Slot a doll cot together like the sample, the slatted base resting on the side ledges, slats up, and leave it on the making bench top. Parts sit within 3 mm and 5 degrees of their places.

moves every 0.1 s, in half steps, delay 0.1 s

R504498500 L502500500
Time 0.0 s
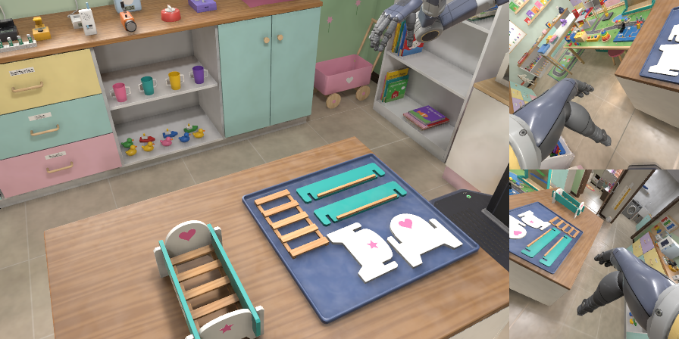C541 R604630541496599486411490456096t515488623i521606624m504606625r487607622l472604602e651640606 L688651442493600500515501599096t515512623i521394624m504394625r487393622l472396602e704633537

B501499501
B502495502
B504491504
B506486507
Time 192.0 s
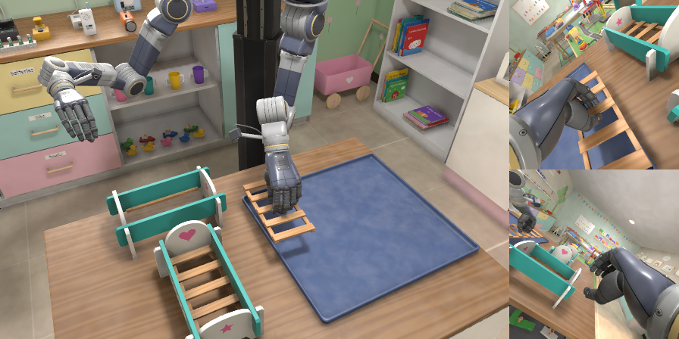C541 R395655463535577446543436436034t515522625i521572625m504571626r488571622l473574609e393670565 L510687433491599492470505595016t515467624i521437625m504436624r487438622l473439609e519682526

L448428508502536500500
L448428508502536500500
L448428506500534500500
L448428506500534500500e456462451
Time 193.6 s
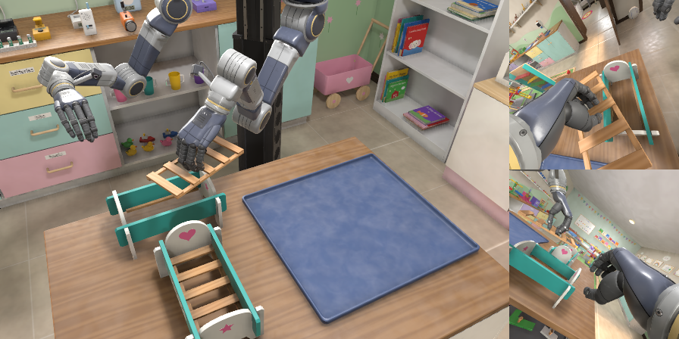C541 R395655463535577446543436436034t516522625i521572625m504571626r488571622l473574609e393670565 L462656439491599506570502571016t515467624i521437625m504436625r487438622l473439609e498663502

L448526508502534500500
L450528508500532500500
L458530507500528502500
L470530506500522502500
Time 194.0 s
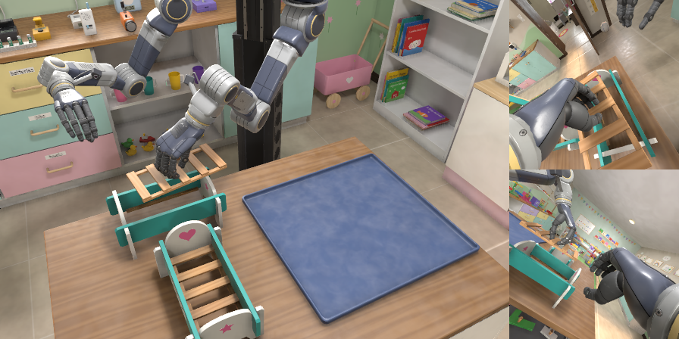C541 R395655463535577446543436436034t516522625i521572625m504571626r488571622l473574609e393670565 L450663441494599509587501549016t515467624i521437625m504436625r487438622l473439609e497662501

L482528503500512502500
L492526503500506500500
L500518502
L502510502
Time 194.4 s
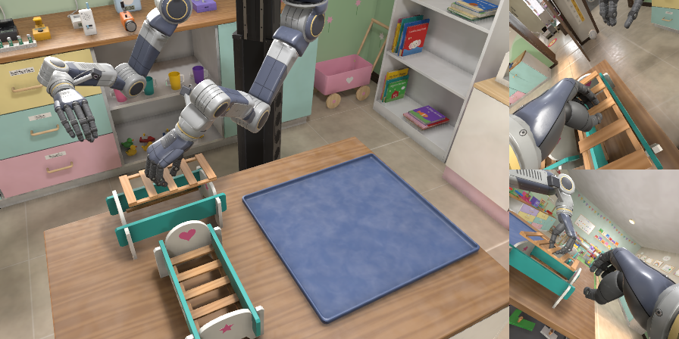C541 R395655463535577446543436436034t515522625i521572625m504571626r488571622l473574609e393670565 L445669442494599510592501539016t515467624i521437625m504436625r487438622l473439609e497663502

L502504500
hold
hold
hold
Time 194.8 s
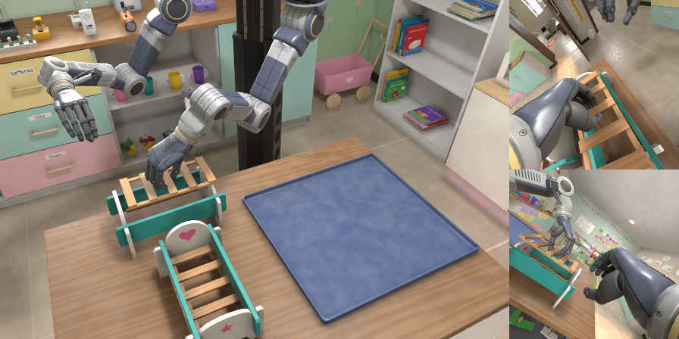C541 R395655463535577446543436436034t516522625i521572625m504571626r488571622l473574609e393670565 L445671441494599510592501539016t515467624i521437625m504436625r487438622l473439609e498663502

L500500500
L498504500500500502500
L492506499502500502500
L488508497504500502500
L490510495504498502500
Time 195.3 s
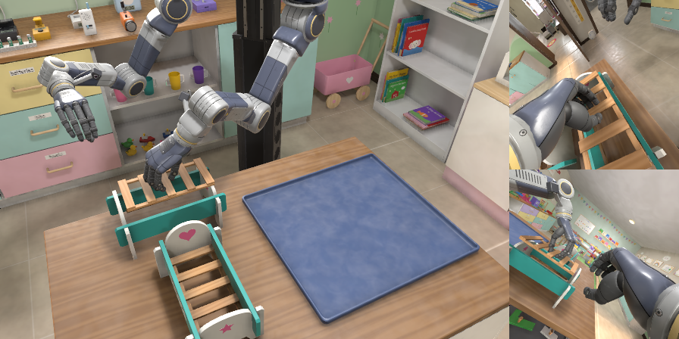C541 R395655463535577446543436436034t515522625i521572625m504571626r488571622l473574609e393670565 L443672441494599511592501539016t515467624i521437625m504436625r487438622l473439609e497663502

L494512496504498504500
L498512498
L502514500502500502500
L504516500
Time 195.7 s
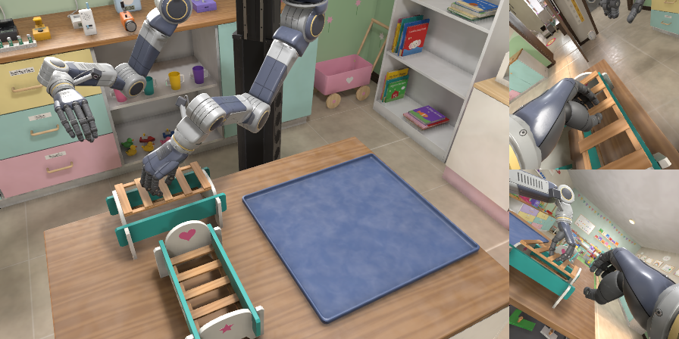C541 R395655463535577446543436436034t515522625i521572625m504571626r488571622l473574609e393670565 L442675440492599514592502540016t515467624i521437625m504436625r487438622l473439609e497663502

L504518500
L502514502
L502508502
L502502502
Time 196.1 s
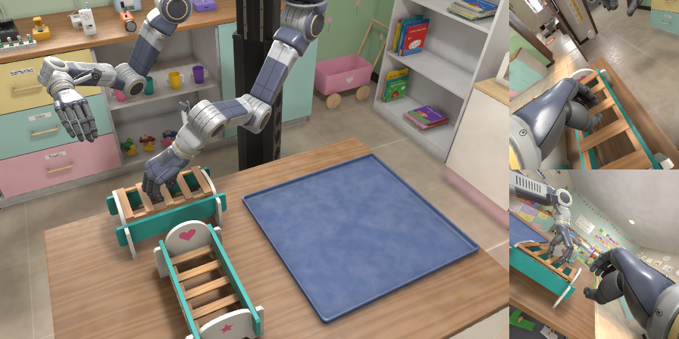C541 R395655463535577446543436436034t515522625i521572625m504571626r488571622l473574609e393670565 L442679440492599515592502540016t515467624i521437625m504436625r487438622l473439609e498664503

hold
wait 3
L502500502
hold
L502502502
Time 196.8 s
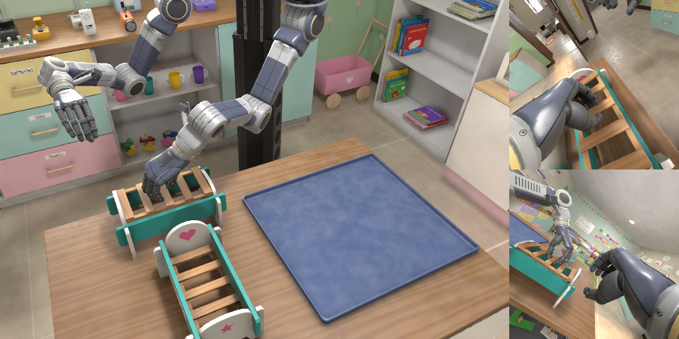C541 R395655463535577446543436436034t515522625i521572625m504571626r488571622l473574609e393670565 L442679440492599514592502540016t515467624i521437625m504436625r487438622l473439609e498664503

L504504502
L504504500
L504500498
L504498498e492492499
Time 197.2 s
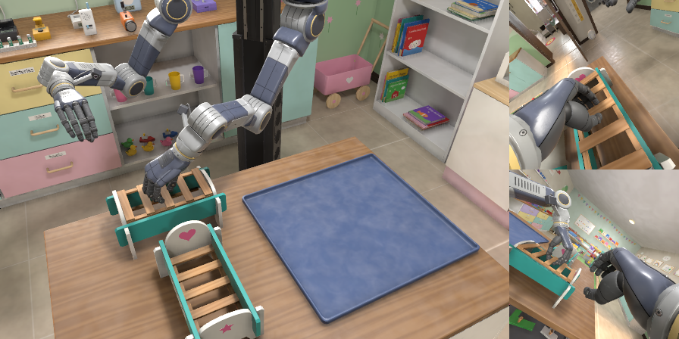C541 R395655463535577446543436436034t515522625i521572625m504571626r488571622l473574609e393670565 L442680440492599514592502540016t515467624i521437625m504436625r487438622l473439609e499665503

L504498498e492494499
L502500500498500498500
L502500502494500496500
L502500504492500497500
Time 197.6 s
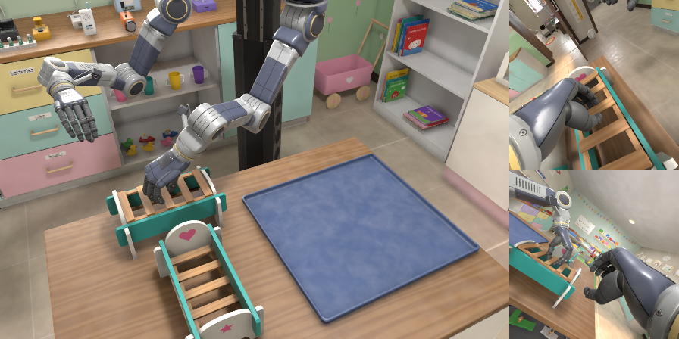C541 R395655463535577447543436436034t516522625i521572625m504571626r488571622l473574609e393670565 L442681439493599513592501540016t515467624i521437625m504436625r487438622l473439609e498664503

L502504504494500496500
L502508504496500498500
L502508504
L502508502
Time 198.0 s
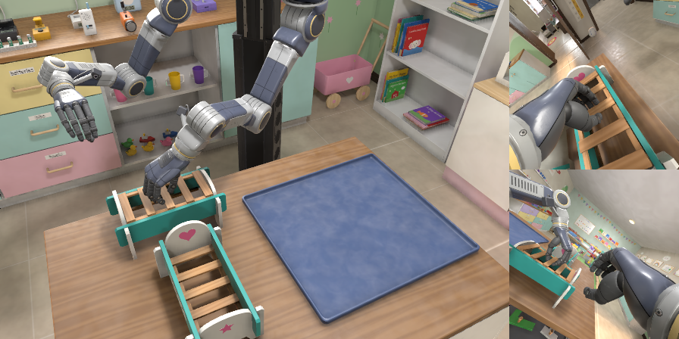C541 R395655463535577446543436436034t516522625i521572625m504571626r488571622l473574609e393670565 L442682440495599509592501540016t515467624i521437625m504436625r487438622l473439609e498666505

L502506502
L502504502
hold
Lt499489496r501503499
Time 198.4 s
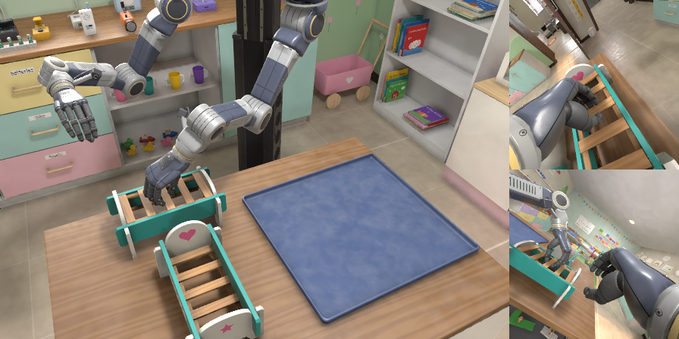C541 R395655463535577446543436436034t516522625i521572625m504571626r488571622l473574609e393670565 L442683440495599509592501540016t515467624i521437625m504436625r487438622l473439609e499666506

hold
hold
L502504502
L502512502
L502520502
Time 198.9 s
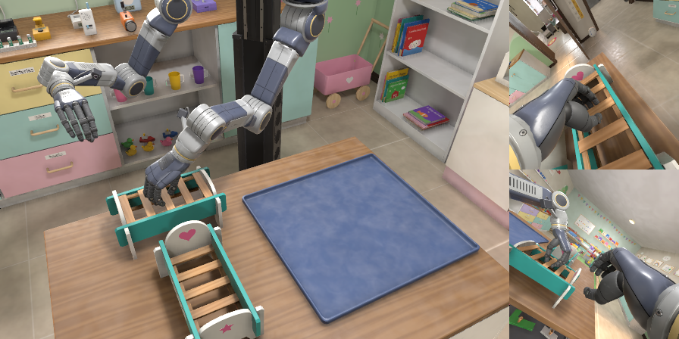C541 R395655463535577446543436436034t515522625i521572625m504571626r488571622l473574609e393670565 L442684440495599509592501540016t515467623i521437625m504436625r488438622l473439609e499666506

L502526500
L502528502
L502526502
L502522502
